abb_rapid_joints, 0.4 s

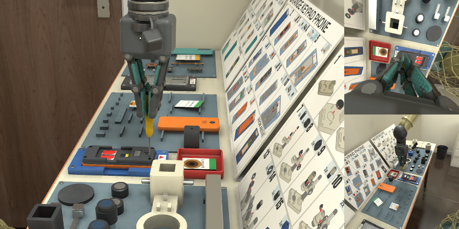R joints 126 34 39 118 -72 -54 160, 638 -157 128, -2 0 -100, -100 10 2, 6. Torso joints 677. Base. Camera 726 -852 404, -6 92 -39, 100 7 0
MoveAbsJ [125.9,34.4,39.3,118.2,-72.4,-53.9,160.0], vmax, fine, tool0;
g_MoveTo 6.3;
Set_torso [677.1];
Set_base [0.0,0.0,0.0];

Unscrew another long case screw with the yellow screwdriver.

MoveAbsJ [125.4,34.0,38.9,118.1,-72.8,-53.2,160.3], vmax, fine, tool0;
g_MoveTo 0.0;
Set_base [-0.1,0.0,0.0];
